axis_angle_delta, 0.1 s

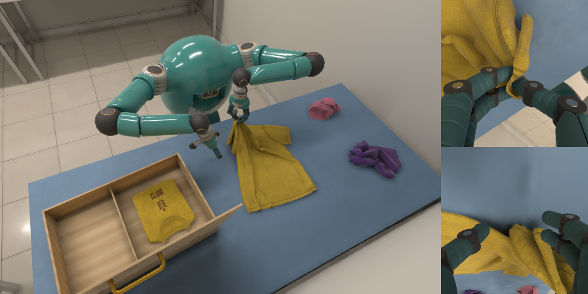R 413 -83 117, -5 33 -94, -100 -3 4, 57, tips 0 -37 145, 12 38 147, -12 38 147. L 325 67 157, 5 4 -100, -72 -69 -6, 0, tips 0 5 142, 12 -7 145, -12 -6 144. Base. Camera 968 -374 1030, -50 28 -82, 42 90 5

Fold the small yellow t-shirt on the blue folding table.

right position: -1.0 1.1 -1.2; rotation: 1.00 0.09 0.01 4.6; gripper: 6.0; thumb: 0.0 -0.3 0.0; index: 0.0 0.1 0.0; middle: 0.0 0.1 0.0
left position: 0.0 0.0 0.0; thumb: 0.0 -2.1 -1.3; index: 0.0 1.9 -0.9; middle: 0.0 1.8 -0.9
base: 0.0 0.0 0.0
